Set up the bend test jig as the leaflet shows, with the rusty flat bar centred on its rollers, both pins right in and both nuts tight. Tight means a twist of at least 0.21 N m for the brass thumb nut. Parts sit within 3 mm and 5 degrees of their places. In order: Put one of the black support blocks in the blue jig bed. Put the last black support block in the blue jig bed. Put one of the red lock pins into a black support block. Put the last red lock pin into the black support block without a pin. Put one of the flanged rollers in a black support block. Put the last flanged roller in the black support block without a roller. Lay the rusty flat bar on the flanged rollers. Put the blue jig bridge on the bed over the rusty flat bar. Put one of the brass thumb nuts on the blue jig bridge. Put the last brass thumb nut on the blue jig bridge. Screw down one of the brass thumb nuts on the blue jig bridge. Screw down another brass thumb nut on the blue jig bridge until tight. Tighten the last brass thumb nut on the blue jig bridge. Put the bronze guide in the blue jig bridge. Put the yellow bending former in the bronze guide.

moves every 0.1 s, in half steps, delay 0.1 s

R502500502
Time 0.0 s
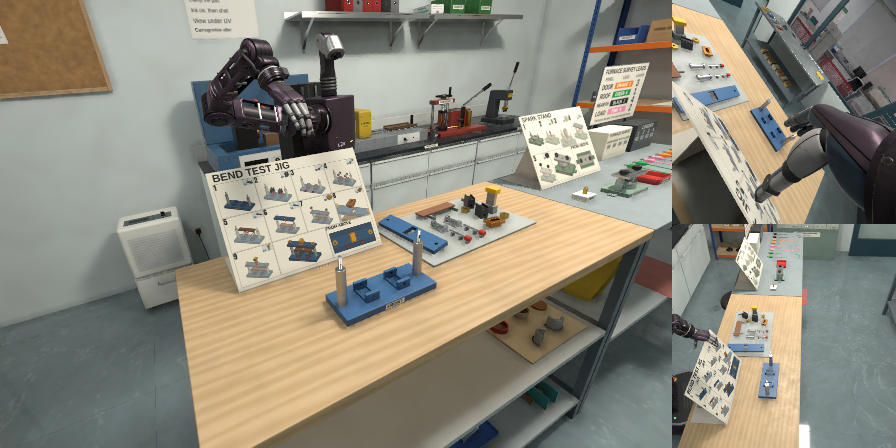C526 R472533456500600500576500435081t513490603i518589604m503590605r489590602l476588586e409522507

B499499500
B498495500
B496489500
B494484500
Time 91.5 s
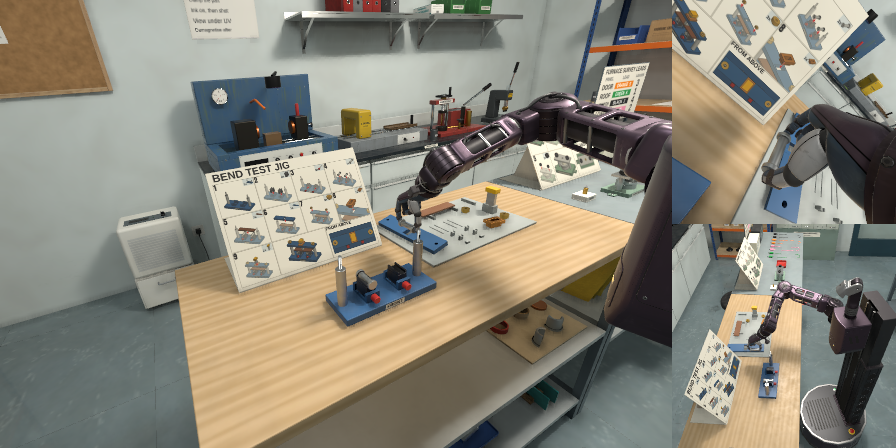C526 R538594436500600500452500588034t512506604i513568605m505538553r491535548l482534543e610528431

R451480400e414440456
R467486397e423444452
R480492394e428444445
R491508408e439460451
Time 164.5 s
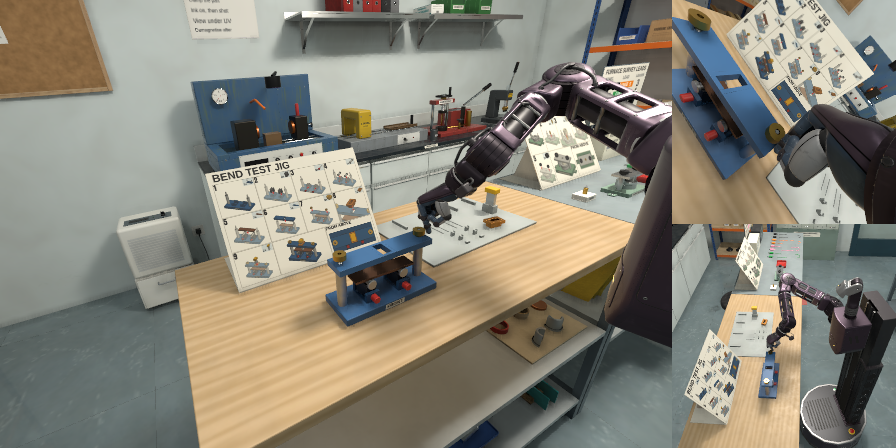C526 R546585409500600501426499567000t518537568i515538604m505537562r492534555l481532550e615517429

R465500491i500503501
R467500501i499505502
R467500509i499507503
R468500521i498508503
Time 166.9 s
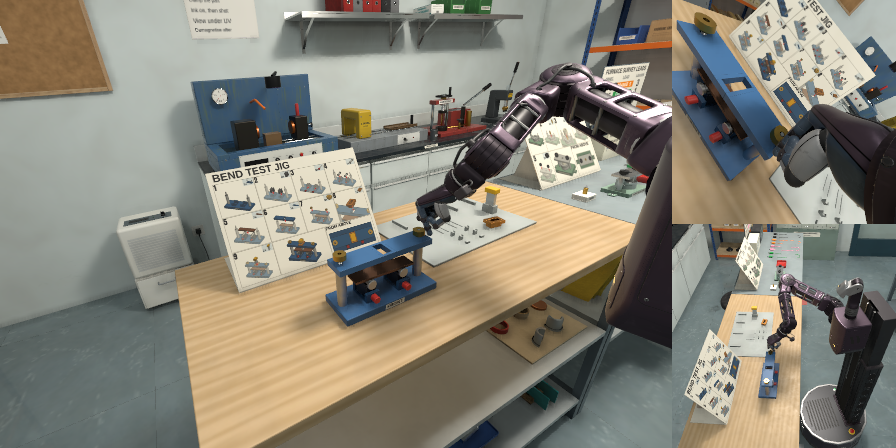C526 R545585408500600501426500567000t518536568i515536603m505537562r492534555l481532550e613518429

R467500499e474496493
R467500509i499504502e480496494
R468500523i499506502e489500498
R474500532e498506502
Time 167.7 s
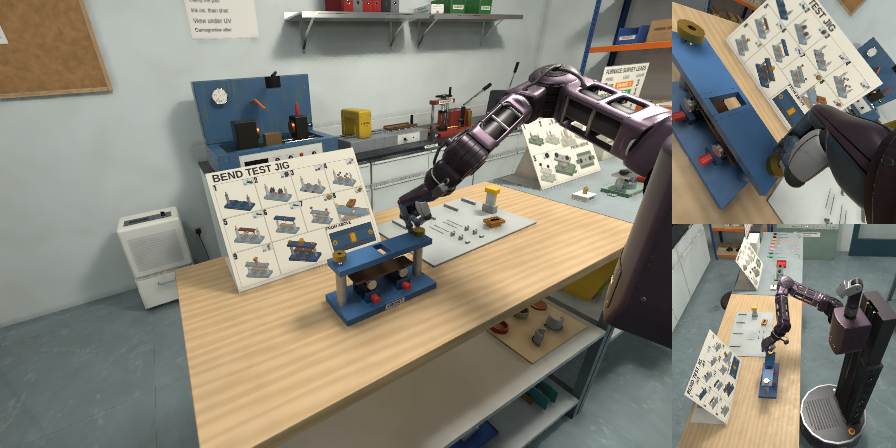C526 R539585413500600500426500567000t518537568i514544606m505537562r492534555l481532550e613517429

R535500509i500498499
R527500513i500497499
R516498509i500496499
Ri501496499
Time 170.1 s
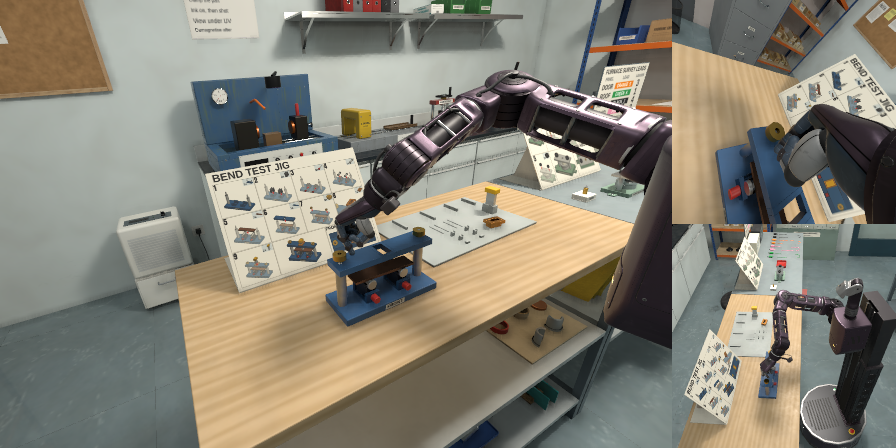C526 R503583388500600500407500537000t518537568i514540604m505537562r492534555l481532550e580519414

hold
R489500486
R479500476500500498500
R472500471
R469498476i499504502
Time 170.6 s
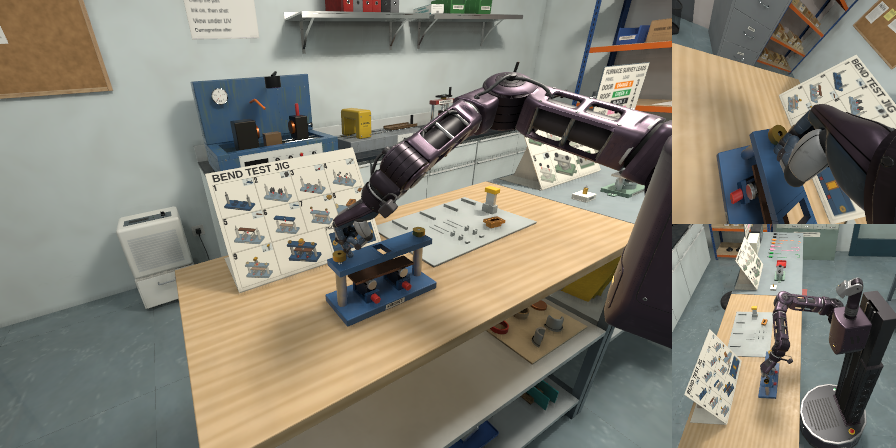C526 R501583386500600500407500537000t518537568i515536603m505537562r492534555l481532550e577520411

R466500484i499505503
R467502497i499507503
R463502510e480506482
R466500521i498509503
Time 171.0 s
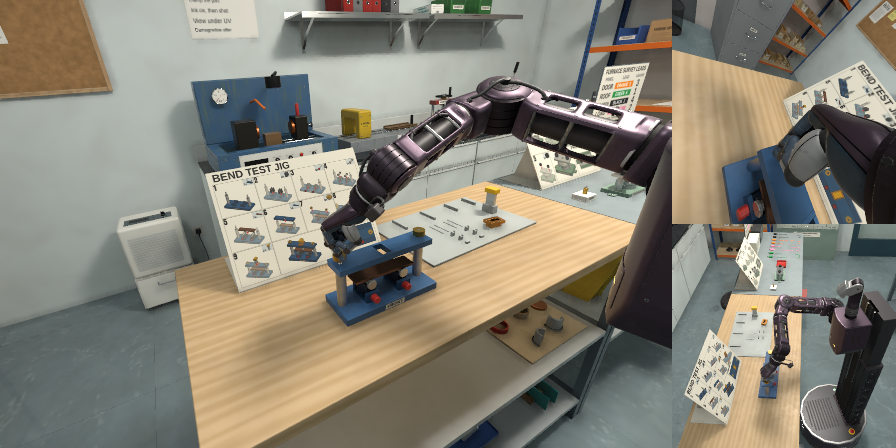C526 R495583383501600499407501537000t518537568i516534602m505537562r492534555l481532550e573522407

R489500527i498509503
R517500525i499503501
R533500520i500498500
R531498514i500499500
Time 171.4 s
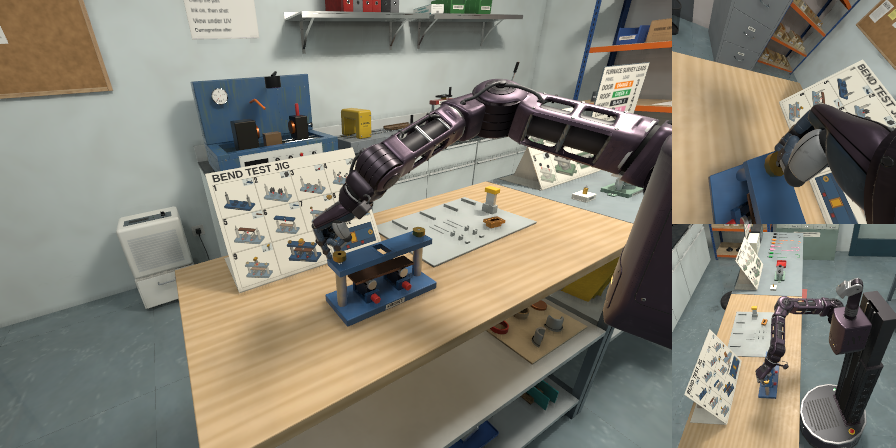C526 R494584388500600499407501537000t518537568i514546606m505537562r492534555l481532550e575522410

R530500508
R531500502i501494498
R533498489i501493498
R529498480i501492498
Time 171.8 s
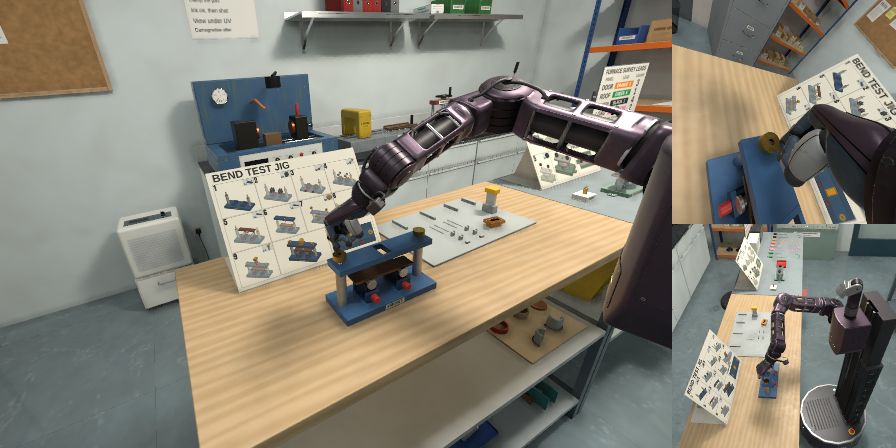C526 R499584390500600500407500537000t518537568i513546606m505537562r492534555l481532550e579520413

R510498471i501494498
R489500467i501494498e480494480
R474500473i500499500
R471500477i500501500
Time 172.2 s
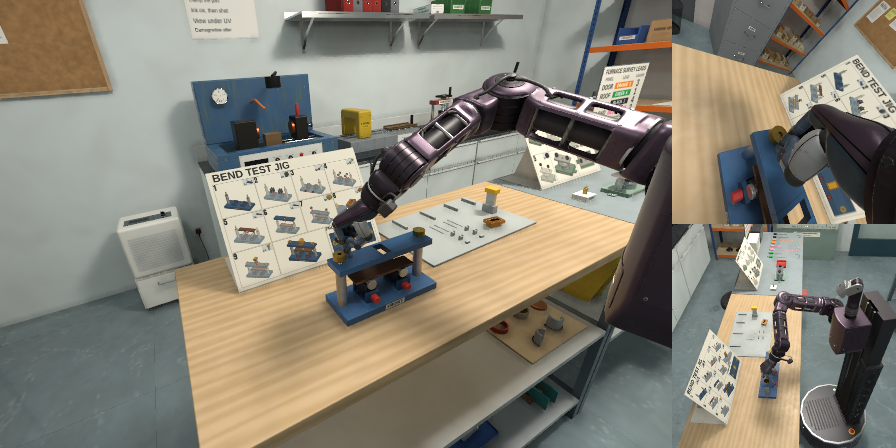C526 R500584385500600500407500537000t518537568i515536603m505537562r492534555l481532550e577519411

R469500488
R467500497i499507503
R461500510i498509503
R466500521i498509503
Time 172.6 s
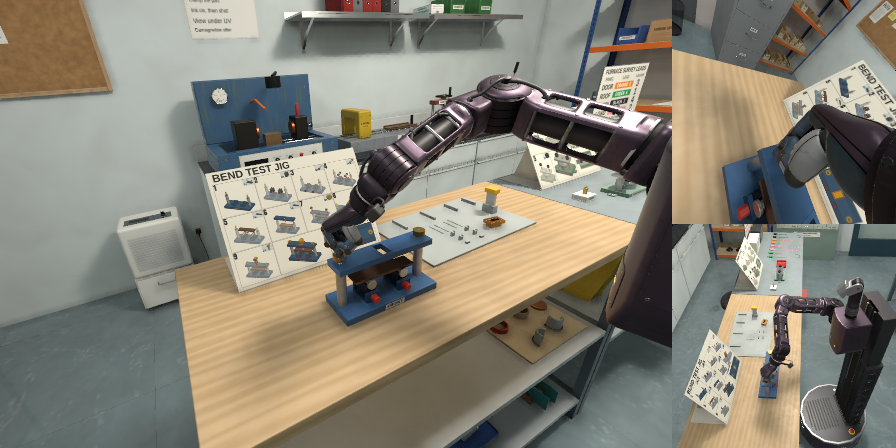C526 R495584383501600499407501537000t518536568i515535603m505537562r492534555l481532550e573521407

R489502527
R519500525i499504501
R533498520i500501500
R531498514
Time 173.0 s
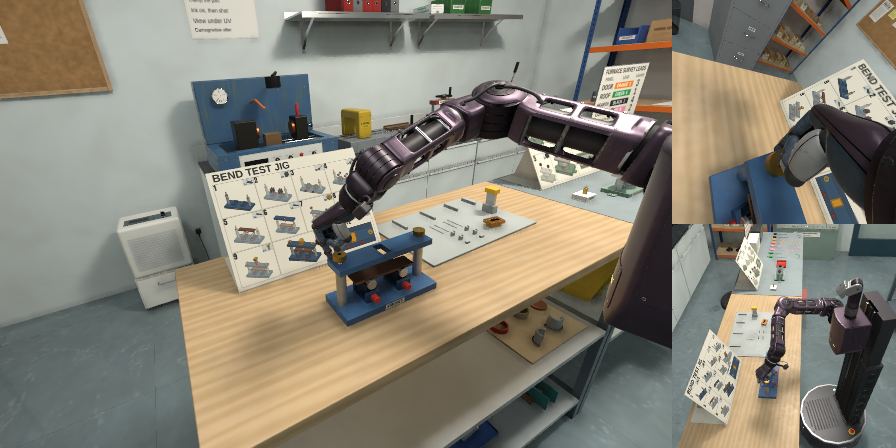C526 R493584388500600499407500537000t518537568i514544606m505537562r492534555l481532550e575522410

R532500508i501495499
R533500501i501494498e519488512
R534500489i501493498
R530498478i501492498
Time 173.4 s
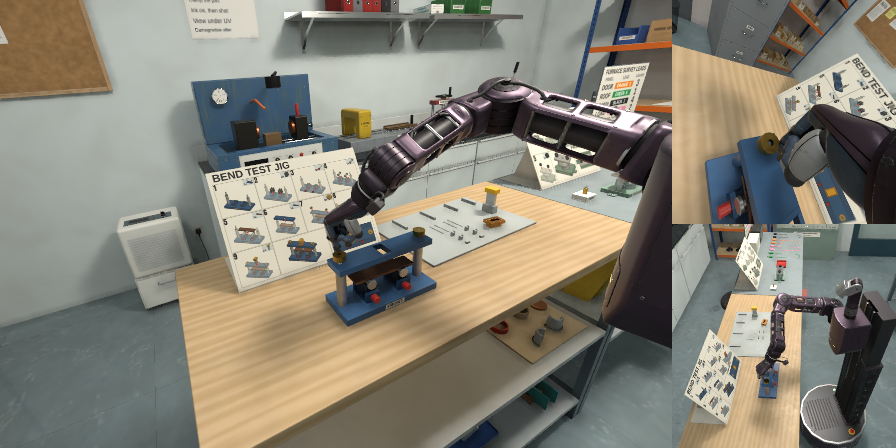C526 R499584391500600500407500537000t518537568i514544606m505537562r492534555l481532550e579520413

R510500471i501496499
R488500470i500499500
R474500473
R471500477
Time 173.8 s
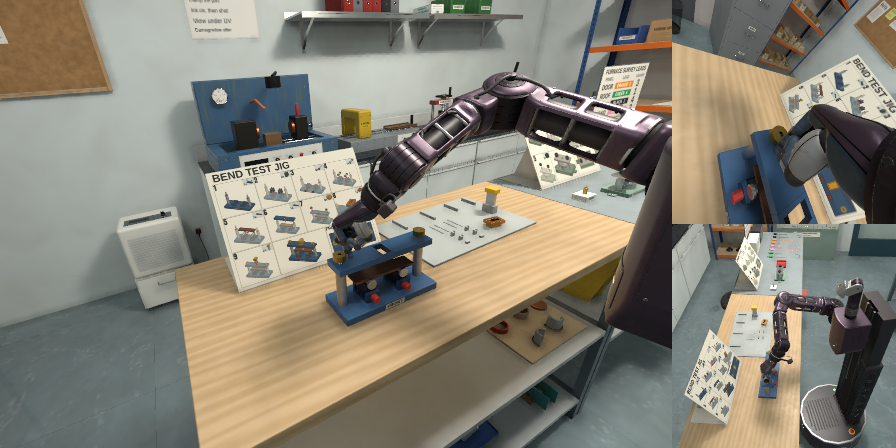C526 R500584386501600500407501537000t518537568i515536603m505537562r492534555l481532550e577520411

R469500486i500502501
R467500497i499504502
R461500510i499506502
R464500522i499507502
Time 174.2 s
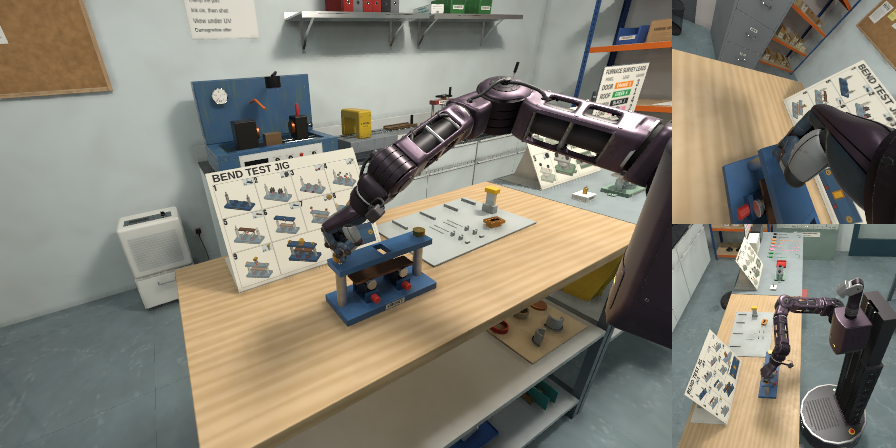C526 R495584383501600499407501537000t518536568i515535603m505537562r492534555l481532550e573522407

R489500527i499506502
R517500525e518490517
R533498520i499502501
R534500516i499500500
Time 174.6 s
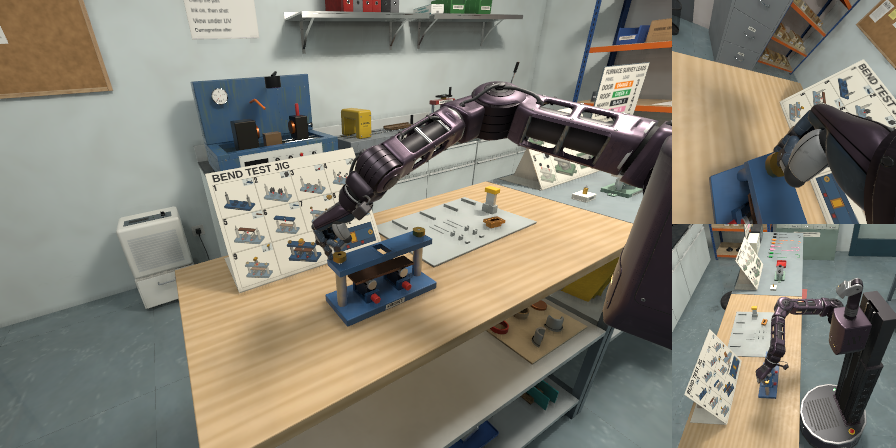C526 R493584388500600500407500537000t518537568i514543605m505537562r492534555l481532550e575521409

R535500509i500497499
R533500503i501493498
R533500491i501492498
R531500479i501494498
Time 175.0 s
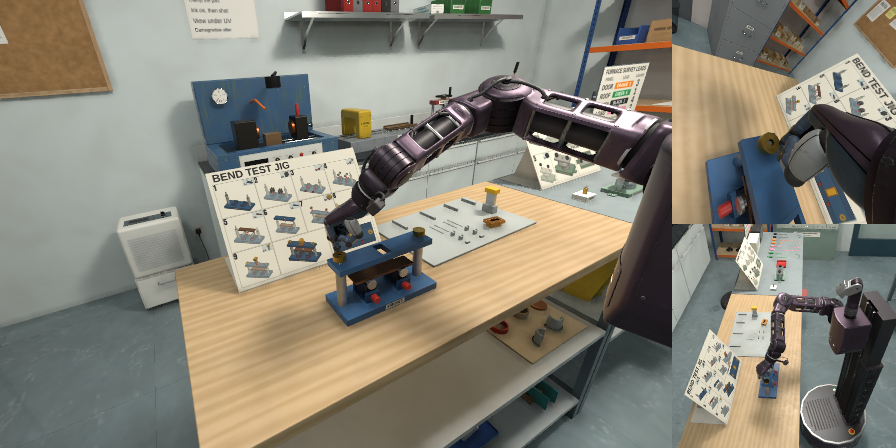C526 R499584391500600500407500537000t518537568i514544606m505537562r492534555l481532550e579520413

R521498481i501497499
Ri500499500
Ri500501500
hold
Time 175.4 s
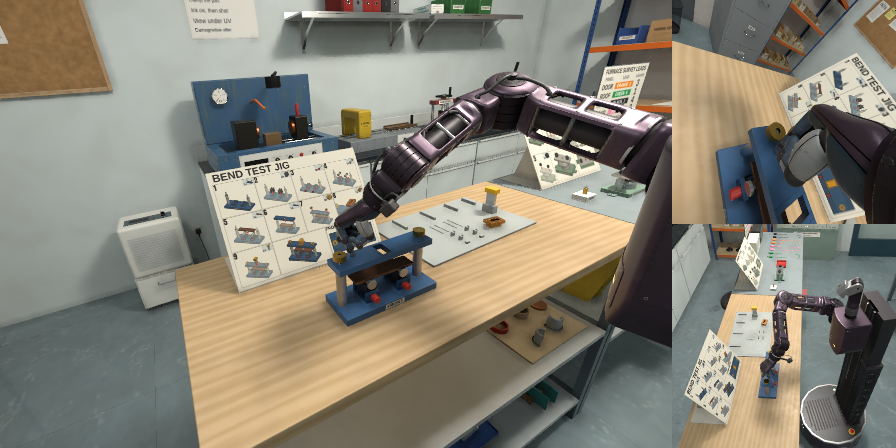C526 R503584388500600500407500537000t518537568i515538604m505537562r492534555l481532550e580520414

Ri500502501
R496500491i500501500
R485500478
R476500472i500501500
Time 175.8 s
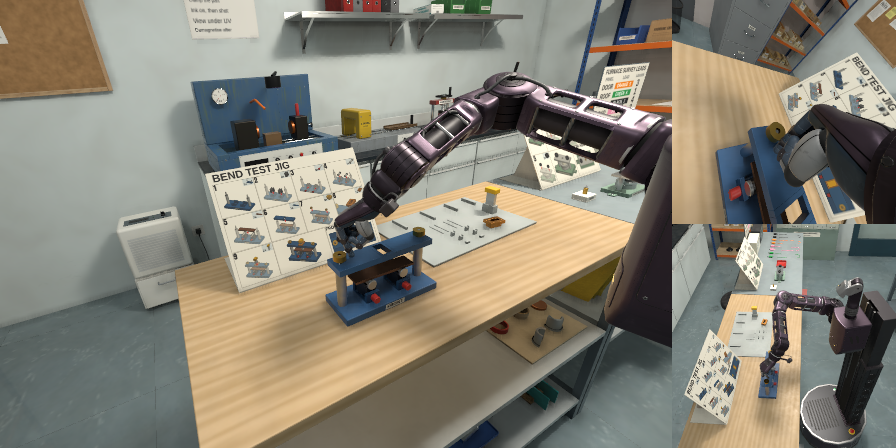C526 R502584387500600500407501537000t518537568i515539604m505537562r492534555l481532550e579520413

R472500475i499504502
R470502482i499506503
R465502491
R462502504
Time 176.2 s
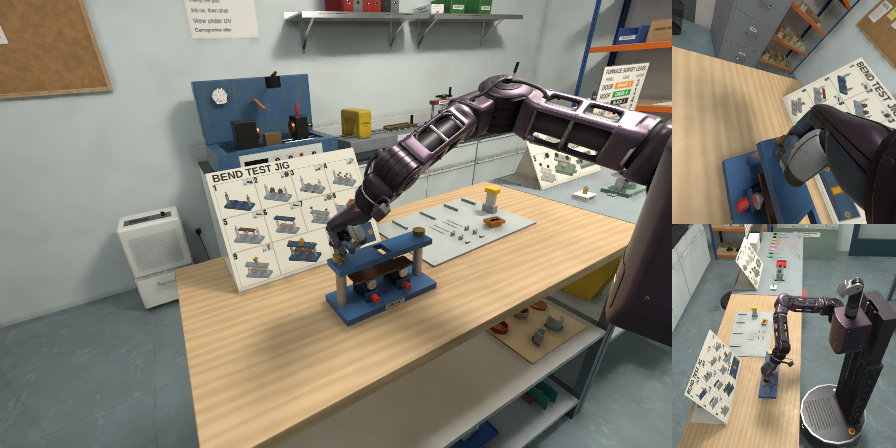C526 R497584383501600499407501537000t518537568i516534602m505537562r492534555l481532550e574521409

R460500516e482508483
R477500525i498507502
R505500525i499504501
R527498521i500501500
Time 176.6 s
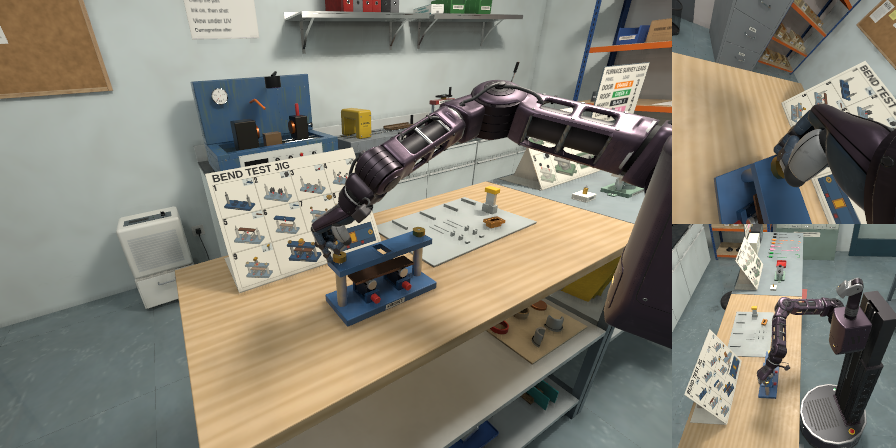C526 R491584386501600499407501537000t518537568i514541605m505537562r492534555l481532550e573522408

R532498518
R533500514i500497499
R534500507i501494498
R534500495
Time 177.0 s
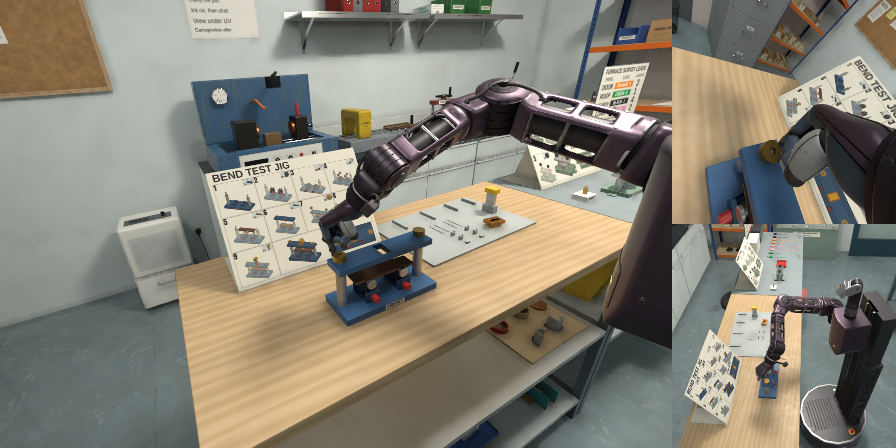C526 R497584390500600500407500537000t518537568i514545606m505537562r492534555l481532550e578521412

R533498483i501493498
R521498471
R498500470e487492484
R480502471i500501500
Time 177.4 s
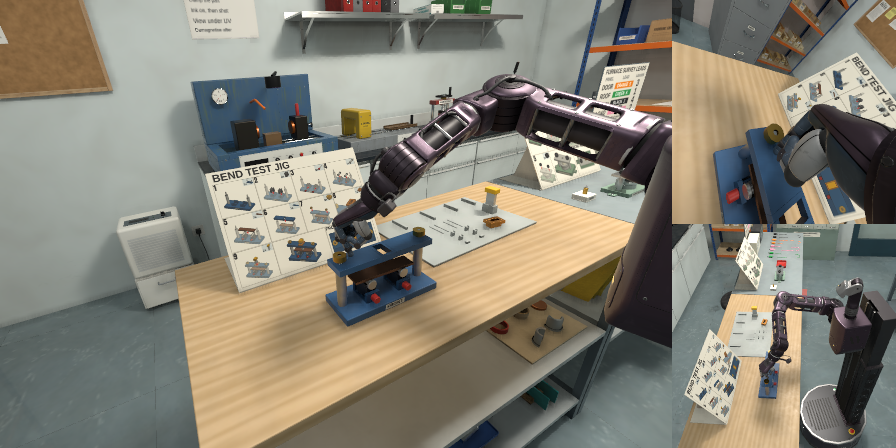C526 R502584387500600500407500537000t518537568i515538604m505537562r492534555l481532550e579520412

R472500475i500502501
R470500482i500502501
R467500490i499503501
R464500503i499505502
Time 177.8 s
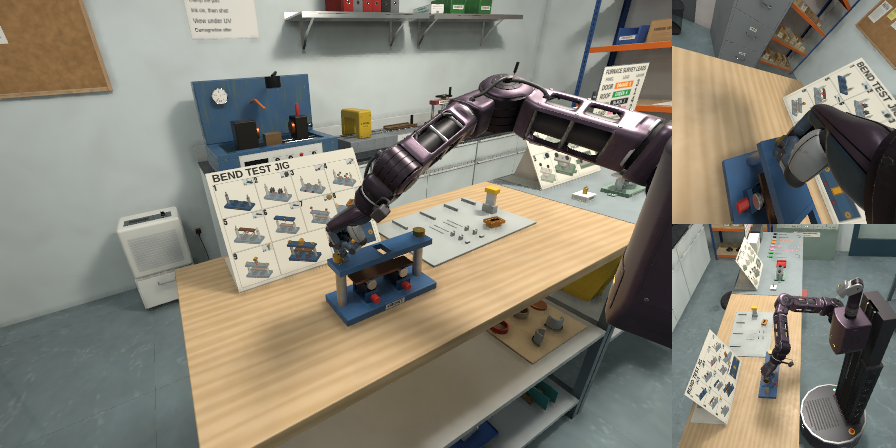C526 R497584383501600500407501537000t518536568i516533602m505537562r492534555l481532550e574521408

R460500516i499507502
R475500526i499506502
R506502527i499506502
R527500523i499503501
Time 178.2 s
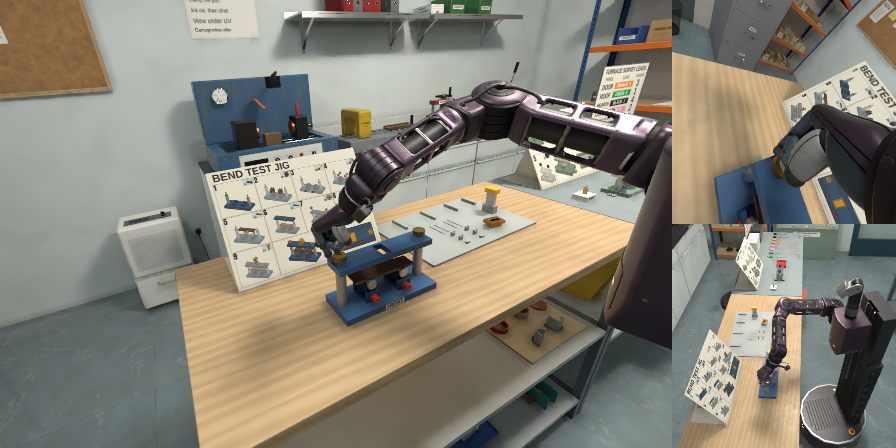C526 R491585386501600499407501537000t518537568i515538604m505537562r492534555l481532550e573523408

R532498518i499502501
R533500514i500497499e522488518
R532500506i501496499
R532500496
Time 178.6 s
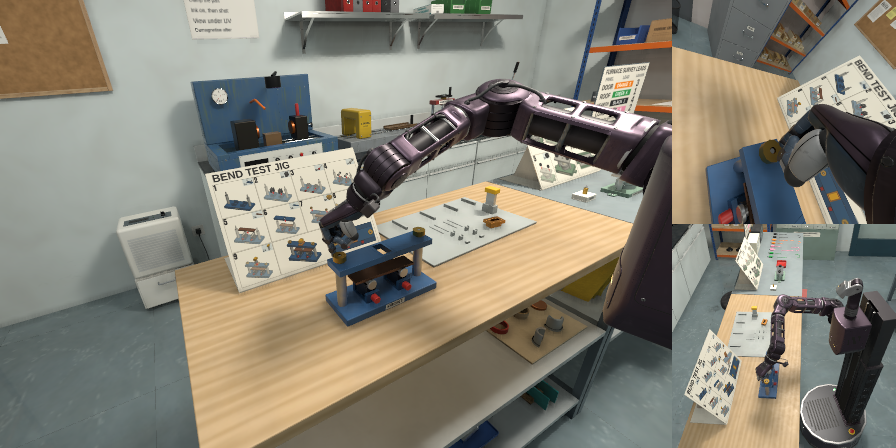C526 R497584390500600500407500537000t518537568i513547607m505537562r492534555l481532550e578521412

R534500485i501494498
R523500475i501492498
R501498467i501493498
R479500468i501495498
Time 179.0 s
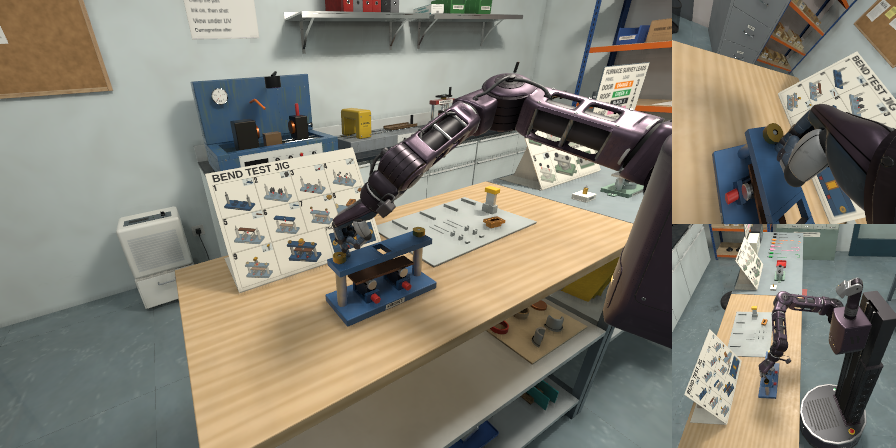C526 R502584388500600500407500537000t518537568i514541605m505537562r492534555l481532550e579520413

R470502473i500498499
R468502482
R467500490i499506503
R466500503i498508504
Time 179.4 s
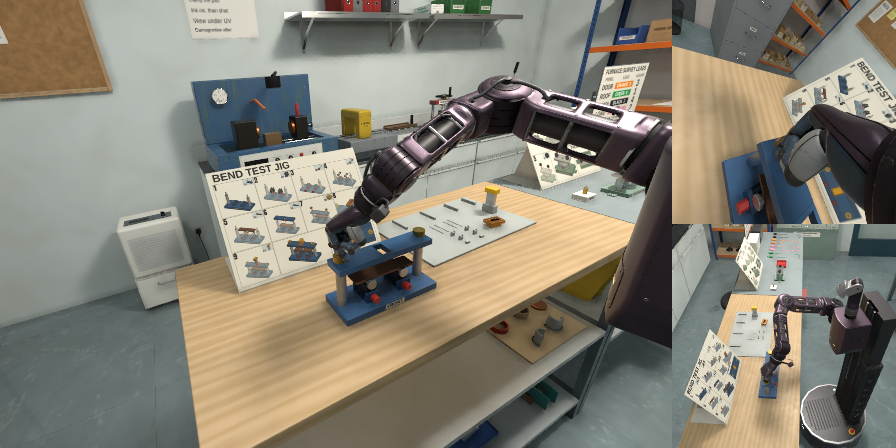C526 R497584383501600500407501537000t518537568i516532601m505537562r492534555l481532550e574522409

R462500516i498509504
R477502525
R505502525i499505501e510494510
R527498521i500501500
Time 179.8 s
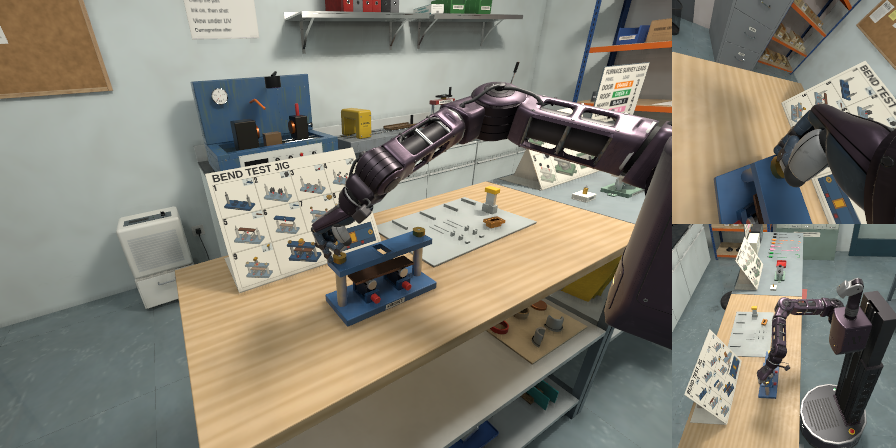C526 R491585386501600499407501537000t518537568i514541605m505537562r492534555l481532550e573523408

R532496516
R533500512i500498500
R534500505
R534500495i501495499
